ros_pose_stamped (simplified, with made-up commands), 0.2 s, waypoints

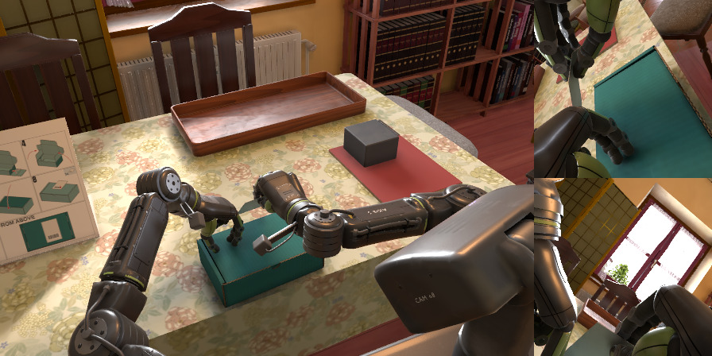R 574 54 925, 71 8 -70, 70 8 71, 0, tips 15 44 124, 21 54 126, 4 54 125, -12 49 122, -28 50 109. L 571 147 836, 0 -1 -100, -26 96 -1, 25, tips 15 -28 124, 24 -69 125, 6 -67 125, -10 -40 65, -21 -39 59. Base. Camera -175 294 1544, 77 -26 -58, -35 -93 -5
right_pose: {position: {x: 0.5744, y: 0.0541, z: 0.9248}, orientation: {x: 0.614, y: 0.689, z: 0.286, w: 0.257}}
right_gripper: {position: 0.0000}
right_thumb: {thumb_x: 0.0150, thumb_y: 0.0437, thumb_z: 0.1240}
right_index: {index_x: 0.0206, index_y: 0.0538, index_z: 0.1255}
right_middle: {middle_x: 0.0037, middle_y: 0.0543, middle_z: 0.1248}
right_ring: {ring_x: -0.0123, ring_y: 0.0486, ring_z: 0.1219}
right_little: {little_x: -0.0276, little_y: 0.0504, little_z: 0.1091}
left_pose: {position: {x: 0.5711, y: 0.1466, z: 0.8363}, orientation: {x: 0.132, y: -0.991, z: 0.006, w: 0.001}}
left_gripper: {position: 0.0254}
left_thumb: {thumb_x: 0.0153, thumb_y: -0.0276, thumb_z: 0.1236}
left_index: {index_x: 0.0238, index_y: -0.0687, index_z: 0.1252}
left_middle: {middle_x: 0.0061, middle_y: -0.0673, middle_z: 0.1246}
left_ring: {ring_x: -0.0096, ring_y: -0.0403, ring_z: 0.0655}
left_little: {little_x: -0.0212, little_y: -0.0394, little_z: 0.0589}
base: {forward: 0.0000, left: 0.0000, turn_left: 0.000}

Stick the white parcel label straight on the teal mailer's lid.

right_pose: {position: {x: 0.5747, y: 0.0536, z: 0.9238}, orientation: {x: 0.615, y: 0.688, z: 0.287, w: 0.257}}
right_thumb: {thumb_x: 0.0173, thumb_y: 0.0615, thumb_z: 0.1169}
right_index: {index_x: 0.0202, index_y: 0.0426, index_z: 0.1207}
right_middle: {middle_x: 0.0044, middle_y: 0.0491, middle_z: 0.1224}
right_ring: {ring_x: -0.0123, ring_y: 0.0485, ring_z: 0.1219}
right_little: {little_x: -0.0273, little_y: 0.0509, little_z: 0.1090}
left_pose: {position: {x: 0.5712, y: 0.1486, z: 0.8296}, orientation: {x: 0.132, y: -0.991, z: 0.000, w: 0.002}}
left_gripper: {position: 0.0409}
left_thumb: {thumb_x: 0.0143, thumb_y: -0.0175, thumb_z: 0.1254}
left_index: {index_x: 0.0240, index_y: -0.0739, index_z: 0.1259}
left_middle: {middle_x: 0.0061, middle_y: -0.0716, middle_z: 0.1262}
left_ring: {ring_x: -0.0096, ring_y: -0.0400, ring_z: 0.0661}
left_little: {little_x: -0.0209, little_y: -0.0395, little_z: 0.0590}
base: {forward: -0.0007, left: 0.0003, turn_left: 0.000}
